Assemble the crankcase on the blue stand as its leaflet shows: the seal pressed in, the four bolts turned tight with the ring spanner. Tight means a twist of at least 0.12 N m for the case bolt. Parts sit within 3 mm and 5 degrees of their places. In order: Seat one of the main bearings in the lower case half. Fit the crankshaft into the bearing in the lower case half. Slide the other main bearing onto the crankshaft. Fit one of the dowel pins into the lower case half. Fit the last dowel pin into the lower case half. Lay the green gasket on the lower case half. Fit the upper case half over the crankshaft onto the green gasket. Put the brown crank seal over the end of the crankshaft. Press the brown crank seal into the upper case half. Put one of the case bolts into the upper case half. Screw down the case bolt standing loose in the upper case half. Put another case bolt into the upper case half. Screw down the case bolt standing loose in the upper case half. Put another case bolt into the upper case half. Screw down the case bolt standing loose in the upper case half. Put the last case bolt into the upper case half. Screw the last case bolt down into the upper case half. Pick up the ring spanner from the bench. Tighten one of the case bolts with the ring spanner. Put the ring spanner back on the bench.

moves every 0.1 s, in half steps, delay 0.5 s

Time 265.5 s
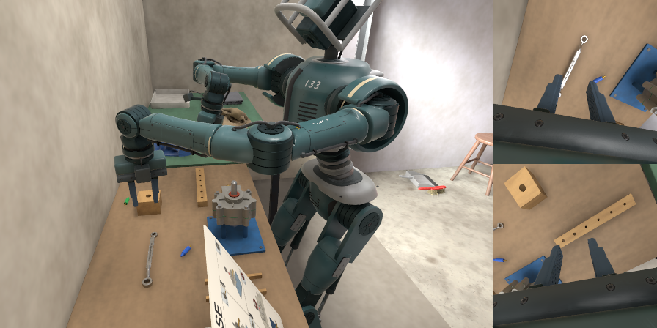C527 R465604491472596501511502599040e463556563 L440612419497600506594501533037e512560390

hold
hold
hold
hold
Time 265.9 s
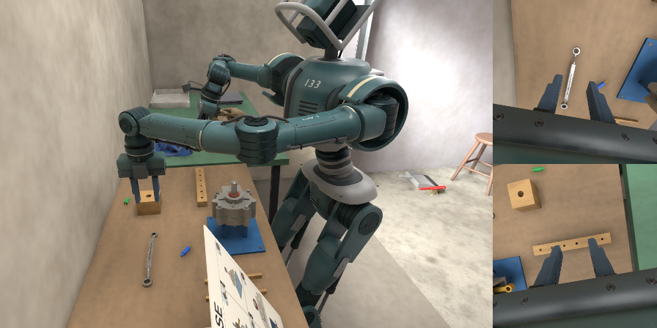C527 R459601509462592491478501597040e480556589 L438616427501600500599499515037e508561399

L500518496
L503540488
L503560482500498500500
L502568479
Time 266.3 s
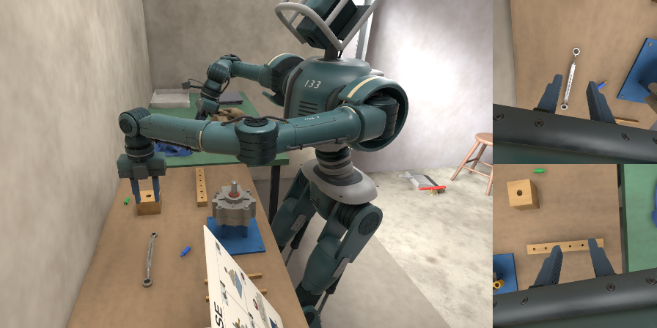C527 R457601513461591488472500596040e484556594 L438617427501600500599499515037e507562399

L504574480
L503570482499498502500
L503560488
L501550496
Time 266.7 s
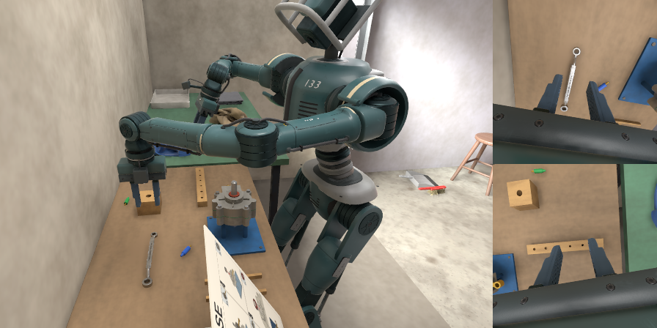C527 R457601513461591488472500596040e484556594 L438621426501600500599499515037e508563399

L500538500
L500530500
L500526500
L500524500
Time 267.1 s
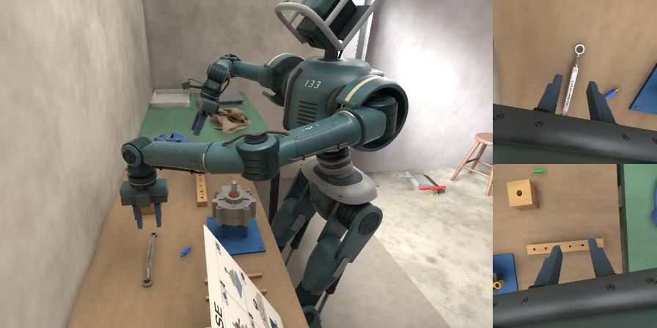C527 R457601513461591489472500596040e484556594 L439635422500600500599500516037e509571398

L499514502
L500506500
hold
hold
